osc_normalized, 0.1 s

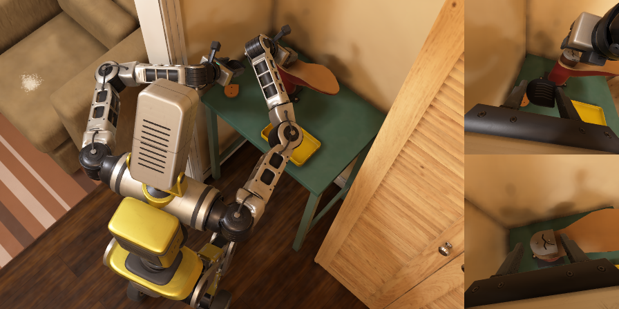R 691 -105 994, 66 -23 -72, -32 -95 0, 73. L 559 26 999, 78 -23 -59, -28 -96 0, 56. Base. Camera -377 -416 2399, 41 19 -89, 42 -91 -1

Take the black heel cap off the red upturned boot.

[0.016, -0.007, -0.032, 0.000, 0.000, 0.000, -0.33, 0.000, 0.000, 0.000, 0.000, 0.000, 0.000, 0.16, 0.000, 0.000, 0.000]
